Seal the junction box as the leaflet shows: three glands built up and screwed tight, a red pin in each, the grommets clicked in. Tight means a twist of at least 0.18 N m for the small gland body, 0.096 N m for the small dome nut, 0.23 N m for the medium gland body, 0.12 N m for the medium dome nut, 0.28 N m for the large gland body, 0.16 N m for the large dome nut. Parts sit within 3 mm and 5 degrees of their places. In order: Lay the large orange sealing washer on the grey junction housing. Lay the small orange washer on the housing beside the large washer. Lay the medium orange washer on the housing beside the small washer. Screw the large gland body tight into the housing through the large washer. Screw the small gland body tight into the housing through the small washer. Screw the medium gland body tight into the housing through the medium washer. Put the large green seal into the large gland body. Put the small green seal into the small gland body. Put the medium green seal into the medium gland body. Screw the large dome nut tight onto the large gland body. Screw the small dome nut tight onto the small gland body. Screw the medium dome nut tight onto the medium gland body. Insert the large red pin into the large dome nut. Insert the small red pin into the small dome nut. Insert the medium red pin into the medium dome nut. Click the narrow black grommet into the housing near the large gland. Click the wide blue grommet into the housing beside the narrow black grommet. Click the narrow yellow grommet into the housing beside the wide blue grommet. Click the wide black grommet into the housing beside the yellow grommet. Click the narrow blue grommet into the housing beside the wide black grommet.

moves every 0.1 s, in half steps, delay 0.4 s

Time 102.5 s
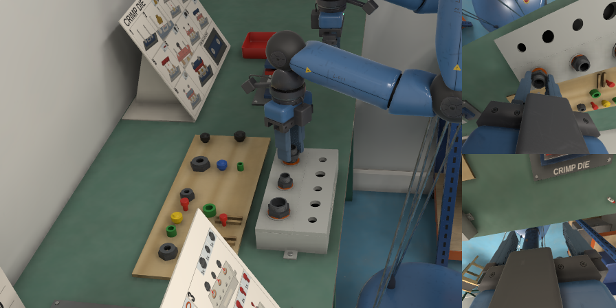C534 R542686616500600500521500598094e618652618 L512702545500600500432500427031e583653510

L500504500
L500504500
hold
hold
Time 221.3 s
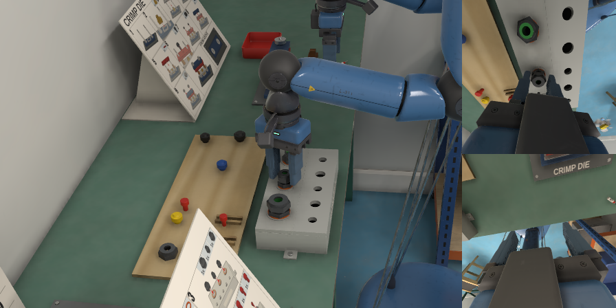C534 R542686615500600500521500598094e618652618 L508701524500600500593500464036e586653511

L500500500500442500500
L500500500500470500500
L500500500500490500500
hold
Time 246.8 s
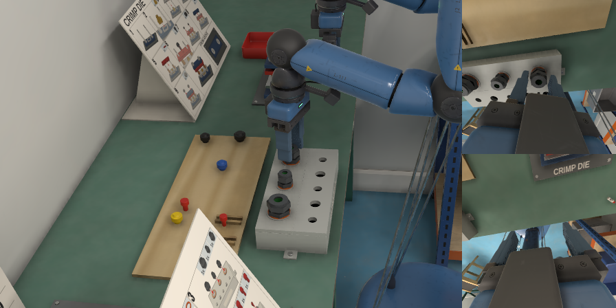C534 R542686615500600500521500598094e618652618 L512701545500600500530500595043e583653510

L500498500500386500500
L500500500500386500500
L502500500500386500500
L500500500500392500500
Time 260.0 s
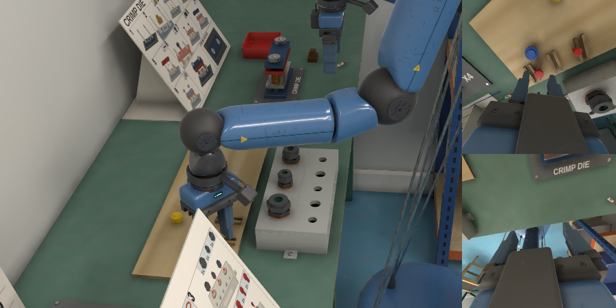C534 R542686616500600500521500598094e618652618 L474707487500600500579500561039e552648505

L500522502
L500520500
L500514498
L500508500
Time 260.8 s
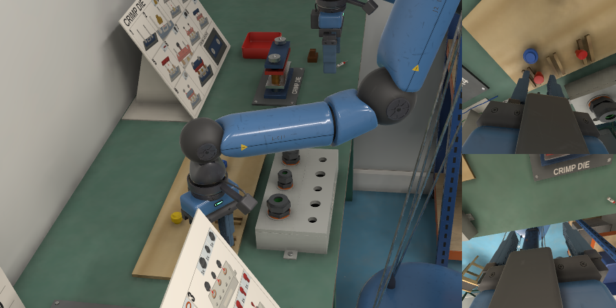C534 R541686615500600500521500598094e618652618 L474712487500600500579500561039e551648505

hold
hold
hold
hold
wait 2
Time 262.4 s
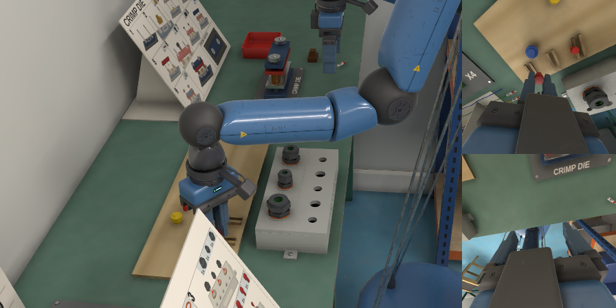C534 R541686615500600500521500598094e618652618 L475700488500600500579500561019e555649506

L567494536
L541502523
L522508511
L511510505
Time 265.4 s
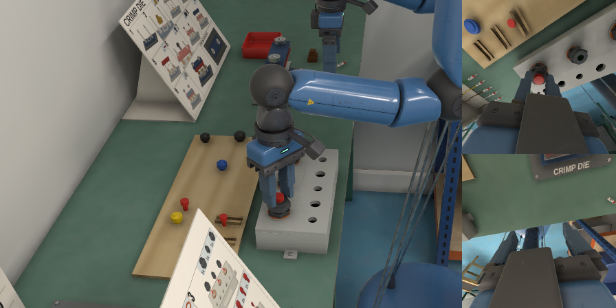C534 R542686615500600500521500598094e618652618 L503697503500600500579500561031e581653512

L457482509500474500500
L423500515500456500500
L398524522500436500500
L400542522500426500500
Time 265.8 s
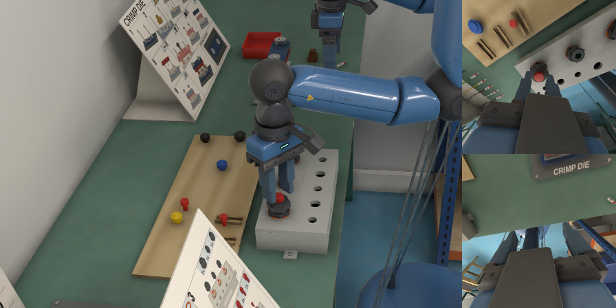C534 R542686615500600500521500598094e618652618 L502694504500600500577500563031e579653512

L425550515500422500500
L457544509500430502500
L484532504500448502500
L498522500500470502500
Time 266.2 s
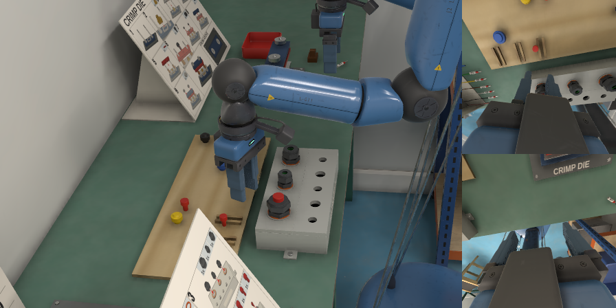C534 R541686615500600500521500598094e618652618 L482698508501600500542500591031e561651511

L502514500500488502500
L500508500
hold
L500500500
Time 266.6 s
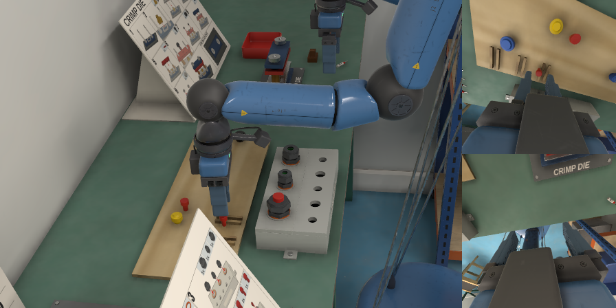C534 R542686615500600500521500598094e618652618 L476706509500600500503500600031e556650511

hold
hold
L502510500
L502522500
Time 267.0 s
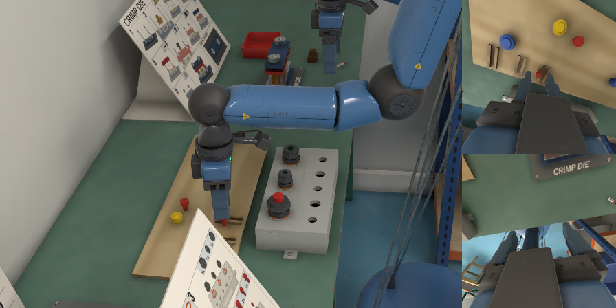C534 R541686615500600500521500598094e618652618 L476707509500600500502500600031e556650511

L500522500
L500516500
hold
hold
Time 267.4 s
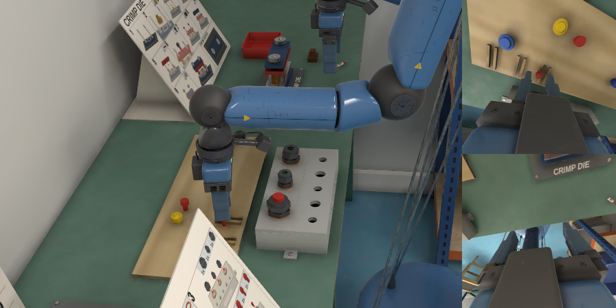C534 R542686615500600500521500598094e618652618 L477709509500600500502500600031e557650511

L500500500
hold
L500500500500500500469
hold
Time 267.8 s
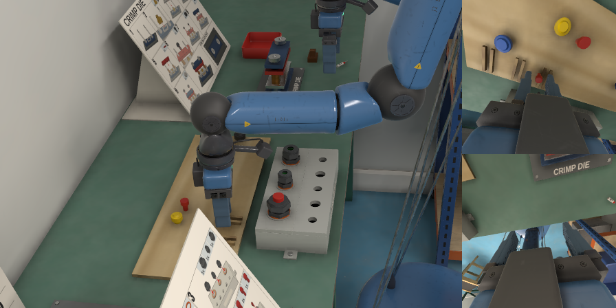C534 R541686615500600500521500598094e618652618 L477712509500600500502500600031e557650511

hold
hold
hold
hold
L500498500
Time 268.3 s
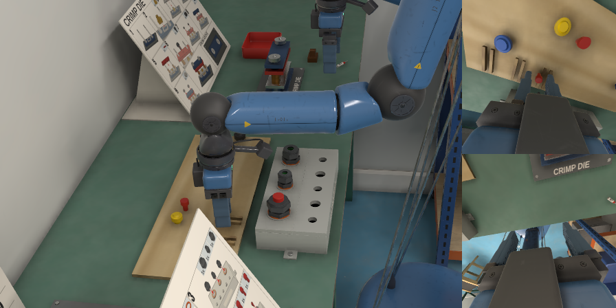C534 R542686615500600500521500598094e618652618 L477712509500600500502500600029e557650511

hold
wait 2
L500488500
L500474500
L502454500
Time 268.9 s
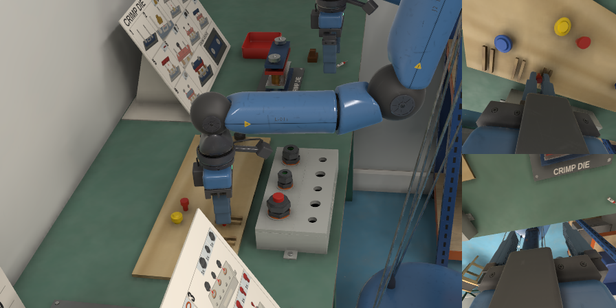C534 R542686615500600500521500598094e618652618 L477712509500600500502500600014e557650511

L508436503
L538432518
L573436535
L596452547
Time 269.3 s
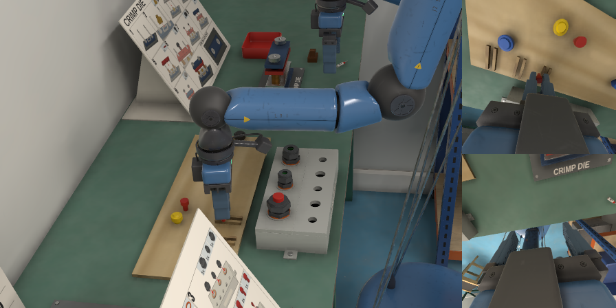C534 R542686615500600500521500598094e618652618 L477706509500600500502500600014e557650511

L607470551
L594486545
L571494534
L543502521
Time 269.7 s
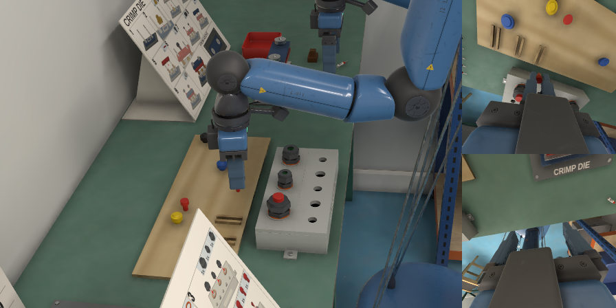C534 R541686615500600500521500598094e618652618 L490692516499600500502500600014e568652512

L524508511
L511510505
L504508502
L502504502
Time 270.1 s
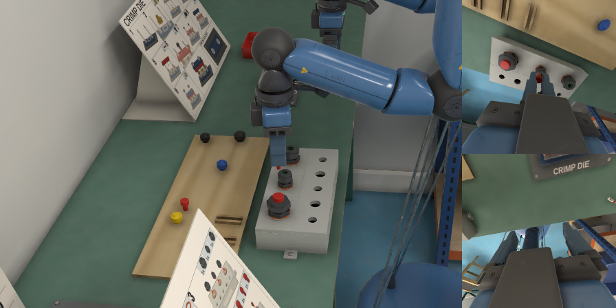C534 R542686616500600500521500598094e618652618 L507690523500600500502501600014e583653511

hold
hold
hold
L500502500
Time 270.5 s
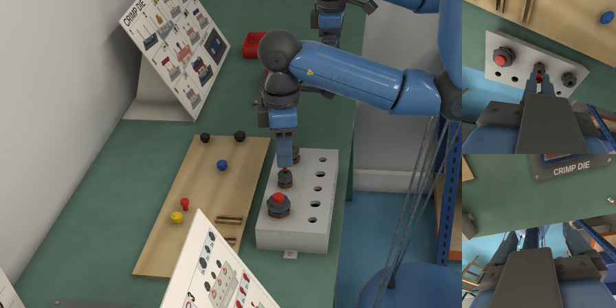C534 R541686615500600500521500598094e618652618 L508692524500600500502500600014e584653511

L500506500
L500508500
L500508500
L500510500
L500510500
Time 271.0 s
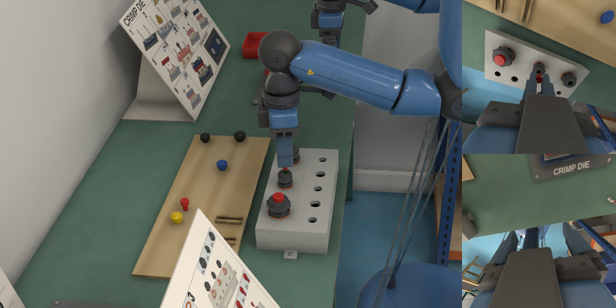C534 R542686615500600500521500598094e618652618 L508692524500600500502500600014e584653511

L500510500
L500510500
L500510500
L500508500
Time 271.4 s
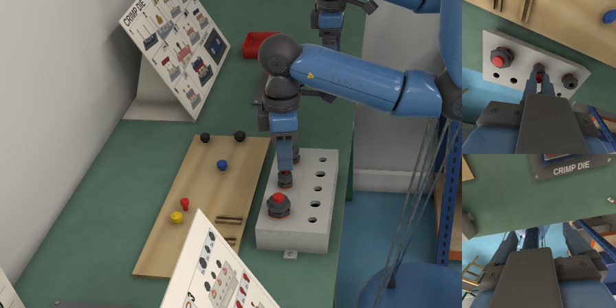C534 R542686615500600500521500598094e618652618 L508694524500600500502500600014e585653511

L500506500
hold
hold
hold
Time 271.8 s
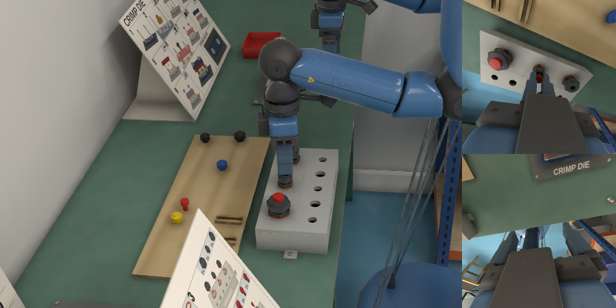C534 R542686615500600500521500598094e618652618 L508697524500600500502500600014e585653511

hold
L500500500500500500515
L500500500500500500512
hold
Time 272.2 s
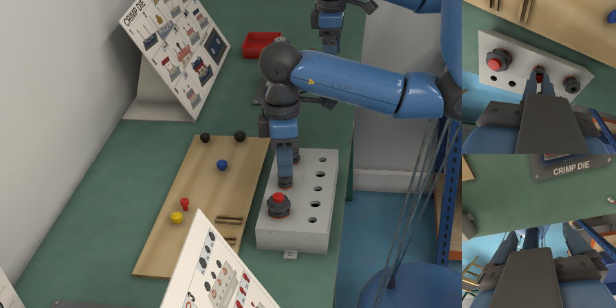C534 R542686615500600500521500598094e618652618 L508697524500600500502500600014e585653511

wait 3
L500490500
L500476500
L484474500
L456486499500502500500
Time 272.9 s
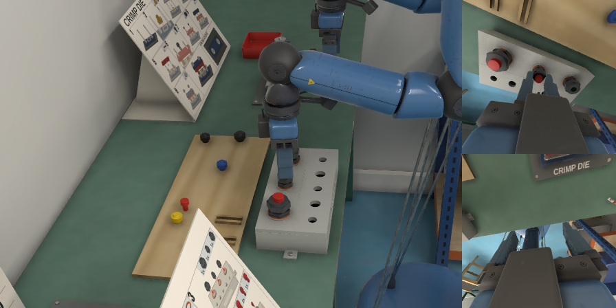C534 R542686615500600500521500598094e618652618 L508697524500600500502500600026e585653511

L425500499500506500500
L401510498500508500500
L387516498500510500500
L381516498500512500500
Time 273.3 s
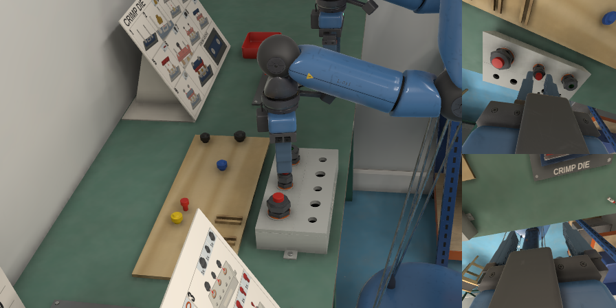C534 R542686615500600500521500598094e618652618 L505693524500600500502500600026e580653512

L383518498500512500500
L389522497500512502500
L407526497500512502500
L437530498500510502500
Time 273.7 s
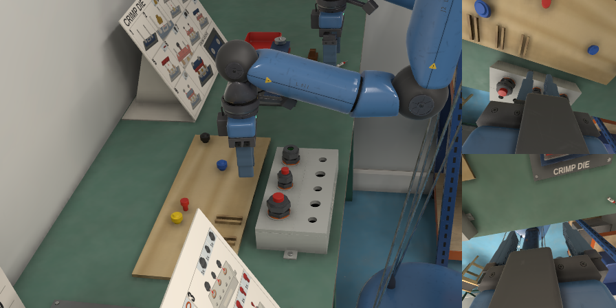C534 R541686615500600500521500598094e618652618 L482696524500600500509500600026e557650514

L466530500500508502500
L486524500500506502500
L498518500
L500512500
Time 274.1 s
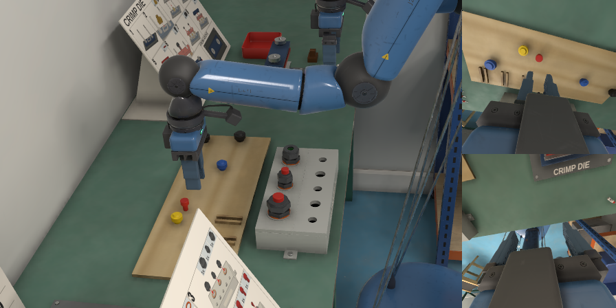C534 R541686615500600500521500598094e618652618 L460701523501600500518500598026e538643516

hold
hold
L500500500
hold
